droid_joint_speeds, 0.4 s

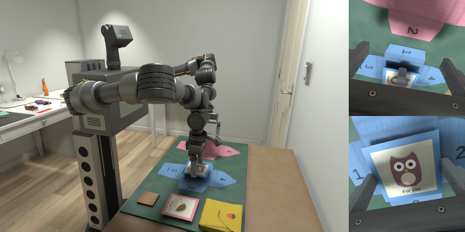R joints 106 17 -115 105 -67 10 -4, 500 -134 48, -1 0 -100, 1 -100 0, 99. L joints 105 15 -102 105 -64 12 93, 490 28 107, 0 -25 -97, 100 0 -1, 110. Torso joints 644. Base. Camera 673 -869 521, -33 89 -32, 94 34 -1

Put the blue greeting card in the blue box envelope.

[-0.01, -0.02, 0.00, -0.04, 0.00, 0.00, -0.02, 0.13, 0.00, 0.01, 0.00, -0.01, 0.00, 0.00, -0.01, 0.00, 0.000, 0.000, 0.000, 0.000]
